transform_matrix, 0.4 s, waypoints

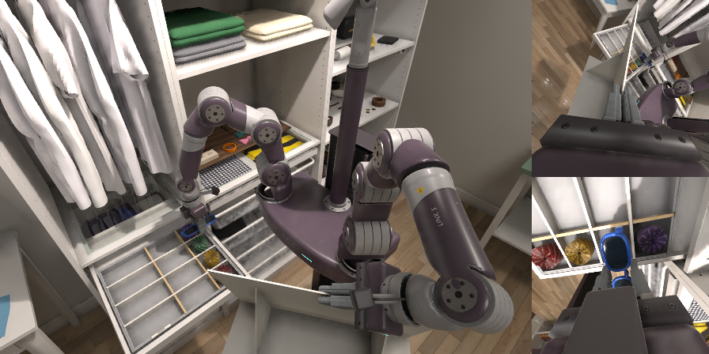R 307 -324 111, -3 0 -100, 2 -100 0, 35. L 328 286 461, 23 -72 -65, -70 -59 41, 7. Base. Camera 578 450 959, -47 -62 -63, -78 63 -4
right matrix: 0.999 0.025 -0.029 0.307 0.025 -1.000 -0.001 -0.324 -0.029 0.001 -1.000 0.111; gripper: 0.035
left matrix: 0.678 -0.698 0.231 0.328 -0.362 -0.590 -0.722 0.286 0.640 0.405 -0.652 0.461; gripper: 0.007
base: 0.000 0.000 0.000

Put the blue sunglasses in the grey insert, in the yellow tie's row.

right matrix: 1.000 0.014 -0.021 0.450 0.014 -1.000 0.006 -0.276 -0.021 -0.006 -1.000 0.098; gripper: 0.025
left matrix: 0.678 -0.698 0.230 0.329 -0.360 -0.588 -0.724 0.286 0.641 0.408 -0.650 0.461; gripper: 0.000
